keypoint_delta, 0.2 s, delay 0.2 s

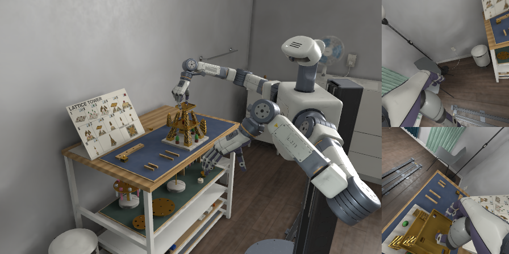R -36 571 1625, 7 99 11, -56 13 -81, 26, tips 16 19 124, 15 74 125, 6 45 63, -10 43 56, -22 42 51. L 112 506 851, 0 100 0, 100 0 1, 96, tips 15 12 123, 21 -106 124, 4 -106 125, -13 -107 122, -28 -104 102. Base. Camera 806, 0 40 92, 100 -1 0

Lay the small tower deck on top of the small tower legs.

R500507501492501489509498514t501518496i502481496m500500500r500500500l501499500 L499500500 B500500500
